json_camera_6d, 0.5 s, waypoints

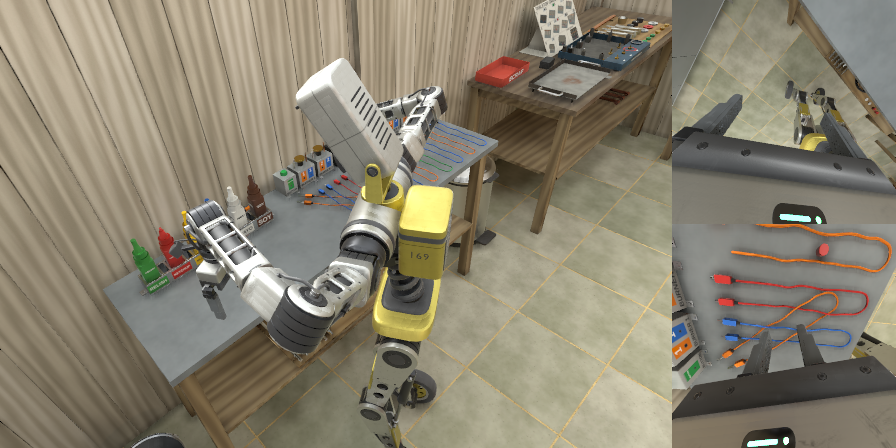R 71 -204 1716, 9 75 65, 88 25 -41, 36. L -224 149 985, 9 75 65, 29 -65 71, 110. Base. Camera 1095, -9 -75 -65
{"right": {"position": [0.071, -0.204, 1.716], "rotation": [0.468, -0.610, 0.639, 0.879, 0.249, -0.406], "gripper": 0.036}, "left": {"position": [-0.224, 0.149, 0.985], "rotation": [-0.953, -0.125, 0.277, 0.290, -0.647, 0.705], "gripper": 0.110}, "base": [0.000, 0.000, 0.000]}

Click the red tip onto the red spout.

{"right": {"position": [0.195, -0.185, 1.780], "rotation": [0.751, -0.480, 0.454, 0.654, 0.447, -0.611], "gripper": 0.036}, "left": {"position": [-0.224, 0.149, 0.985], "rotation": [-0.953, -0.125, 0.277, 0.290, -0.647, 0.706], "gripper": 0.110}, "base": [0.000, 0.000, 0.000]}
